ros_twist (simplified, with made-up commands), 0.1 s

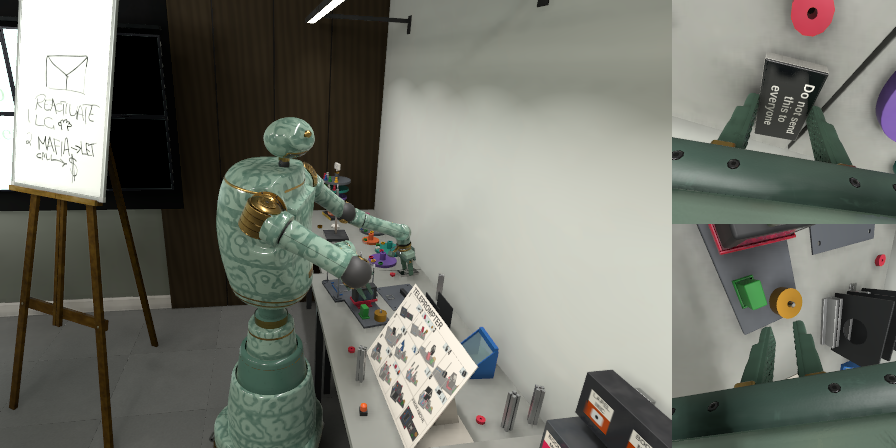R 349 79 132, 44 25 -87, 75 43 50, 20. L 506 555 20, 22 14 -97, -52 85 0, 51. Base. Camera 441 -1322 919, -15 93 -35, 98 17 4

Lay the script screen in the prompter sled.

right_twist: {linear: {x: 0.000, y: 0.000, z: 0.000}, angular: {x: 0.00, y: 0.00, z: 0.00}}
right_gripper: {position: 0.020}
left_twist: {linear: {x: 0.006, y: 0.005, z: 0.000}, angular: {x: 0.00, y: 0.00, z: 0.03}}
left_gripper: {position: 0.041}
cmd_vel: {linear: {x: 0.000, y: 0.000}, angular: {z: 0.00}}
